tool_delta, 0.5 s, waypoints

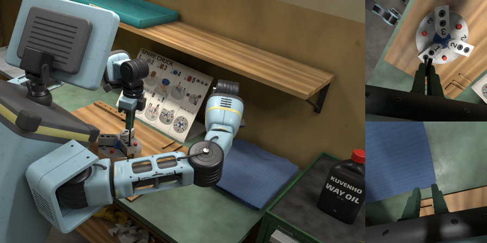R 203 731 1118, 0 100 -1, -65 0 -76, 22. L -105 702 1147, -3 100 1, 30 0 96, 6. Base. Camera 893, 6 50 86, 99 -11 0

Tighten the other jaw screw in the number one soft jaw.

R500500501 L499497500504500373494 B500500500
